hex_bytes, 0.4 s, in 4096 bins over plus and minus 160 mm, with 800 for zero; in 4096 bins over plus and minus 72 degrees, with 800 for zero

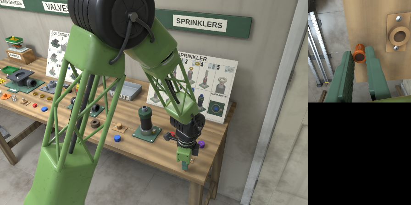R 78 776 601, 0 100 0, 32 0 95, 19. Base. Camera 799, -4 60 80, 100 6 0

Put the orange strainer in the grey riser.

93F8ED53080180074EE01800800800
